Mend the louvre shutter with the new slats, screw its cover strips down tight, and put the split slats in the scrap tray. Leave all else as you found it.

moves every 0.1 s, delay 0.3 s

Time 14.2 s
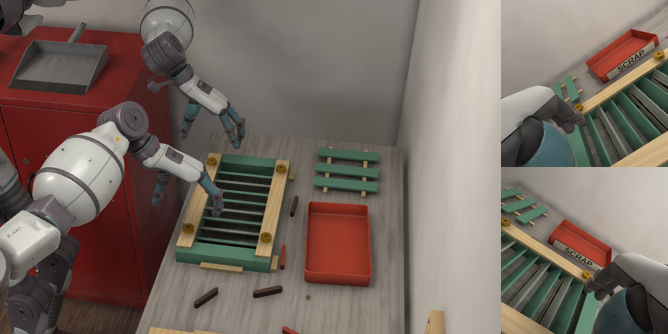C538 R459754535500600500599500483119t521486652i534630654m509630655e381709436 L470754601500600500401500517119t521514652i534370654m509370654e430700721

R500511501t500510500i500489500m500489500 L499512502t500490500i500511500m500511500
Rt500511500i500489500m500489500 Lt500489500i500511500m500511500
R499500500t500511500i500490500m500489500 Lt500489500i500511500m500511500
Rt500511500i500490500m500489500 Lt500489500i500510500m500511500
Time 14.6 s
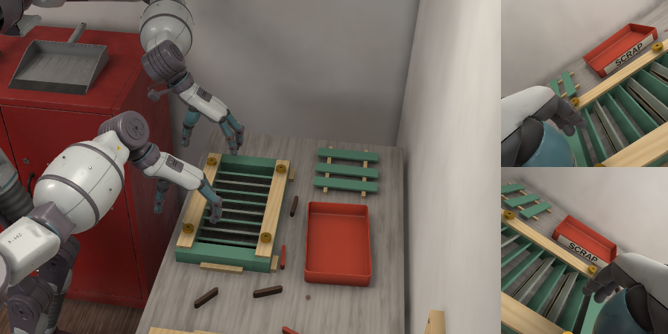C538 R460762536500600500599500484106t522495653i534621655m509621654e380713437 L470762602499600500401499517106t522505653i534379655m509379654e428703721

Rt500511500i500489500m500489500 Lt500489500i500511500m500511500
Rt500511500i500489500m500489500 Lt500489500i500511500m500511500
Rt500511500i500489500m500489500 Lt500489500i500511500m500511500
R501500500t500510500i500489500m500489500 L501500500t500490500i500511500m500511500
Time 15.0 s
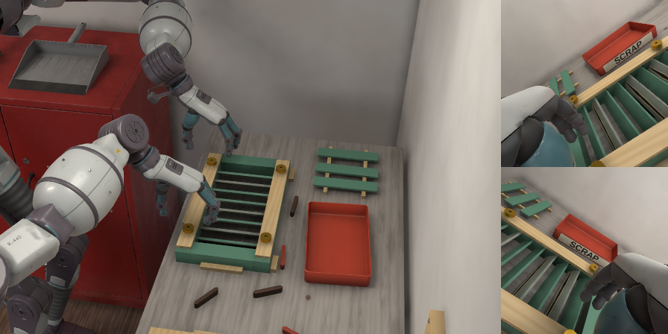C538 R459762536501600500599499484079t522508653i534607655m509607654e380713437 L470762602500600500401500517079t522492653i534393655m509393654e428703721

Rt500509500i500495500m500495500 Lt500491500i500505500m500505500
Rt500507500i500495500m500495500 Lt500493500i500505500m500505500
Rt500502500i500496500m500496500 Lt500498500i500504500m500504500
Rt500502500 Lt500498500i500503500
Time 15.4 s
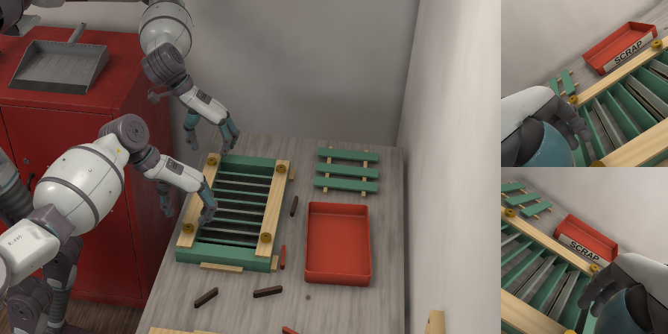C538 R460762536501600500599499484053t522521653i534594655m509594655e380713437 L470762602500600500401500517053t522479653i534406655m509406654e428703721

Rt500502500 Lt500498500i500502500
R500503500t500502500 L500503500t500498500
R500510500 L501510500500499499500
R500516500e498504501 L501516500
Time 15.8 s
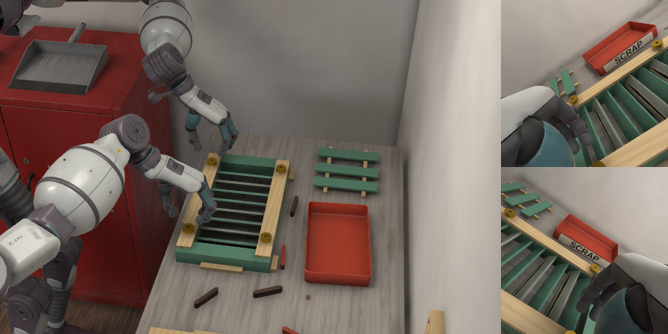C538 R460762536501600500599499484044t522525653i534589655m509589654e380713437 L470762602500600500401500517044t522475653i534411655m509411654e428703721

R500518500e499505502 L501518499
R500518500e498505502 L501517500
R499518500500501501500 L501517500501500499500
R500513500 L501512500
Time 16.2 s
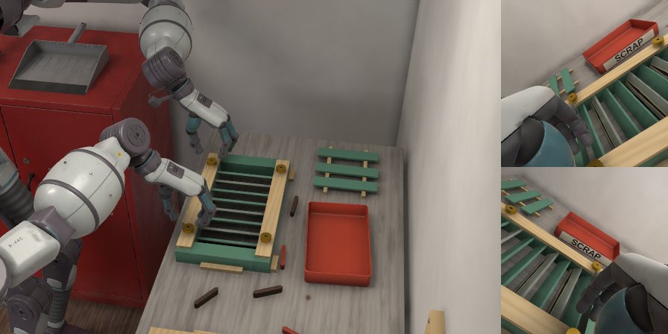C538 R460766536500600500599500484042t522527653i534589655m509589654e379714438 L471766602500600500401500516042t522473653i534411655m509411654e427706721

hold
R500502500
hold
hold
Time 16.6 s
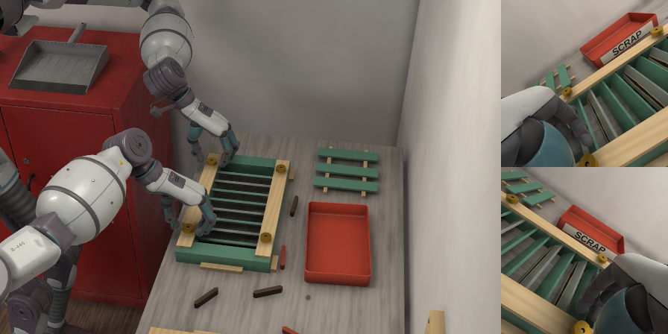C538 R460773536500600500599500483042t522527653i534589655m509589654e378717438 L471772602501600501401501516042t522473653i534411655m509411654e427708720

R511500493 L510501493e508499493
R521500487499499500500 L520501487499500501500
R523500485 L523500485
R518501490 L518500490
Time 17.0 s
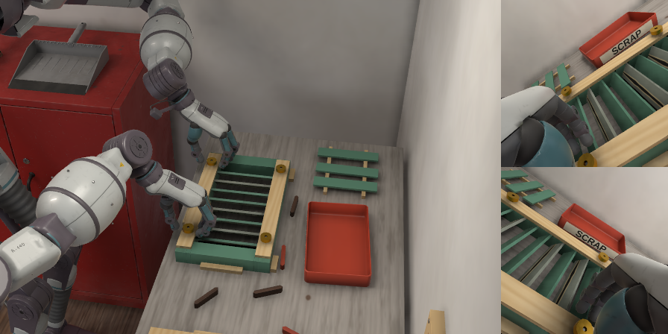C538 R460773536500600500599500483042t522527653i534589655m509589654e378716438 L471772602501600501401501516042t522473653i534411655m509411654e428708719

R516500495t500510499 L517500496t500490499
R516500502t502512499 L517501503t498488499
R515500508t504515499 L515501509t496488499
R511500513t507513499 L510501513t495491499
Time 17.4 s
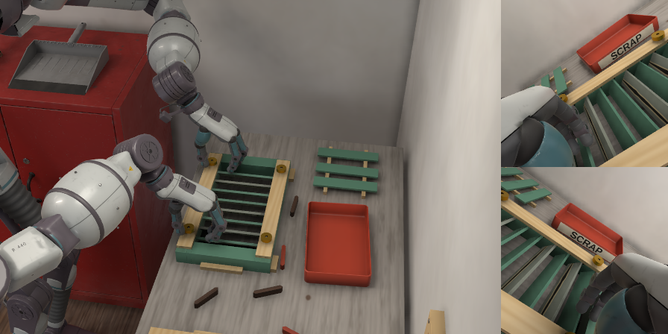C538 R467773531499600499599501484051t518518654i534589655m509589654e379715438 L478772596500600500401500516050t524482654i534411655m509411654e432709715

R505500515t509509500 L505501516t492494499
R498500516500501499500t508503500e509504507 L498501516t492499499
R492500513t505499501 L492500513t494502500
R489500509t500495501 L488500509t496505500
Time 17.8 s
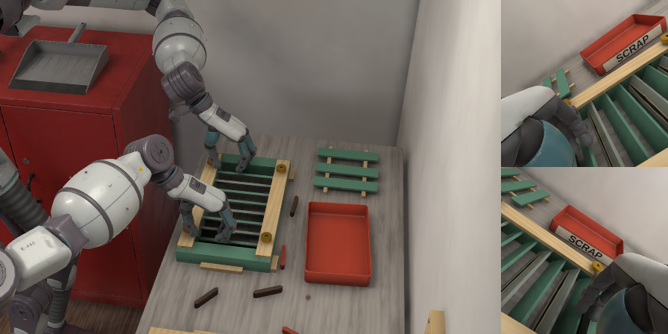C538 R472773534499600499599501484036t519532652i534589655m509589654e384716441 L483772599500600500401500516036t524467653i534411655m509411654e431707717

R487501504t499493501 L486501504t498508501
R486501498t497490501 L485501499500500500500t500510501
R487500493t496489501 L487501494t502512502e502502497
R489501488t493488501 L488501489t504512502e506504493
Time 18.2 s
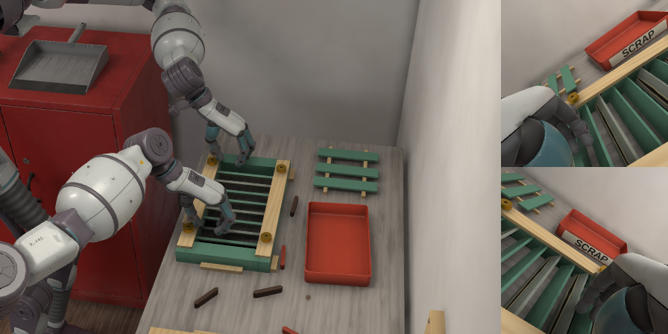C538 R469773539500600499599500484034t526535652i534589655m509589654e385717442 L481772604501600500401501516033t518464652i534411655m509411654e427706721

R494501484t491489501 L493500485t506511502
R499501482t489491500 L498500482t509508502
R507501483t488497500 L505500483t512502501
R513501486t489504499 L511500487t514495501
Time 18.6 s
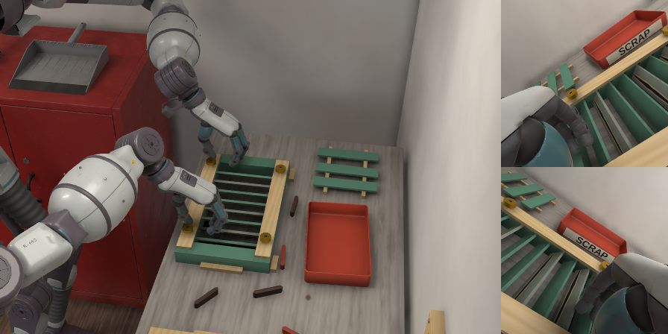C538 R465773537500600499599500483042t530526653i534589655m509589654e381717440 L477772603501600500401501516042t511474652i534411655m509411654e428707719

R516501494t492508499e504494500 L515500495t512490500
R516500501t497511499 L516500502t507487500
R513500507t500514499 L514500508t503486499
R510501511t505514499 L510502512t499488499
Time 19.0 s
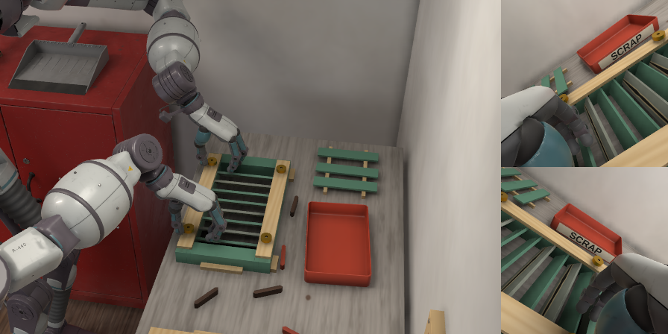C538 R467773531500600499599500483053t516516653i534589655m509589654e379715438 L478772596500600500401500516054t523485654i534411655m509411654e432709715

R505500513t507512500 L505501514t498491499
R500500515t508509500 L499501515t496496499
R493500514t508503501 L493501514t494500500
R489500511t509498501 L489501511t492504501
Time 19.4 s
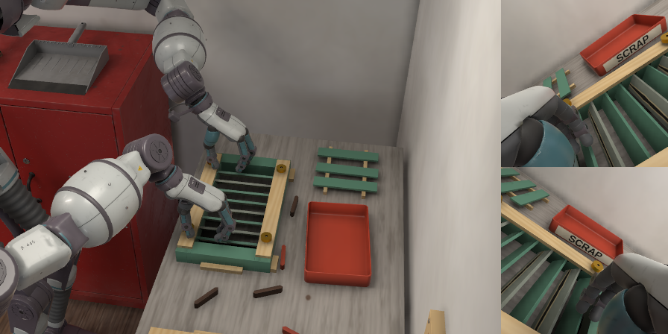C538 R472773534500600499599500484041t511528652i534589655m509589654e384715441 L483772599500600500401501516039t531471653i534411655m509411654e431707717

R486500505t509494502 L485501506t490508501
R485501500t508489503 L483502501t489514502
R485502494t504485503 L483502495t491519503
R487502490t499482503e489495490 L485502490t495524504
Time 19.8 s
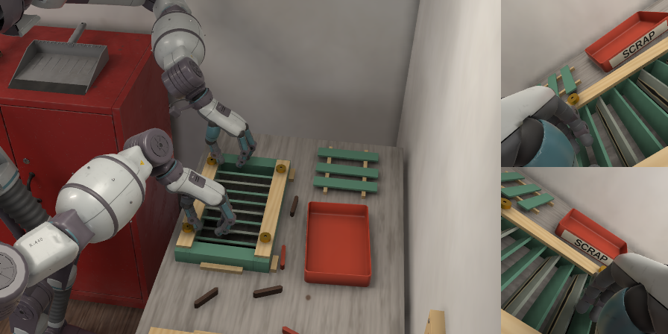C538 R470772538500600499599500484029t520539651i534589655m509589654e384717442 L481772603501600500401501515028t527459651i534411655m509411654e428706720

R492502485t495480503 L489502486t499528504e508506490
R499501483t493481502 L494502483t505528504
R505501483t492487501 L501501483t511522503
R511501485t490495500 L509500486t515508502
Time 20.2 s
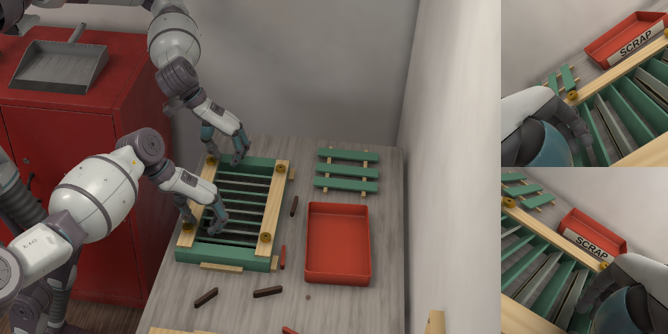C538 R465772537500600499599500483037t533532653i534589655m509589654e381716440 L477772602501600500401501516031t510462650i534411655m509411654e428707719

R514501492t490504500 L514500493t513498501
R516501499t489511499 L515501501t510491501
R515500506t490518499 L514501508t506486500
R513500510t496523499 L511501512t501483500
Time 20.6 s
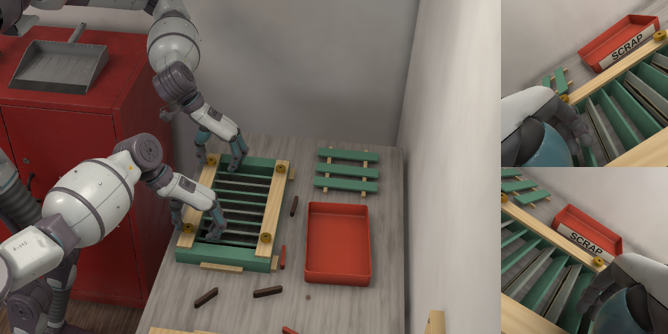C538 R467773532500600499599500483061t528508654i534589655m509589654e380715438 L478772596501600500401501517061t518492654i534411655m509411654e432709715

R508499513t504525499 L507501515t498481499
R502500515t508522498 L501502516t496484499
R495500515t508515498e506503505 L496502516t492483499
R490500513t509507499 L493502515t486484499
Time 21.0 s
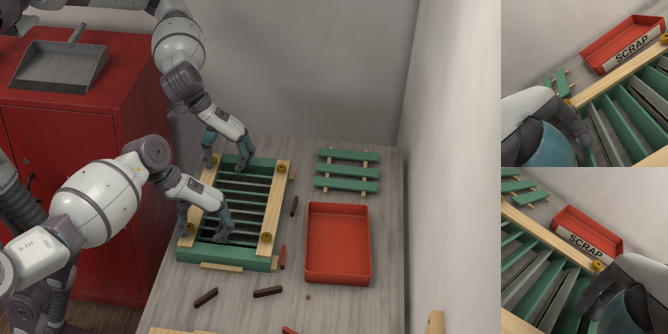C538 R471773533500600499599500484050t507519652i534589655m509589654e383716441 L482772598500600500401500516053t533484654i534411655m509411654e431708716

R488500507t508499501 L490502511t483488499
R486502502t509492503 L489502507t479492499
R487502496t509488504 L490502502t476497499e499498502
R486501493t508483505 L490502499t475503500
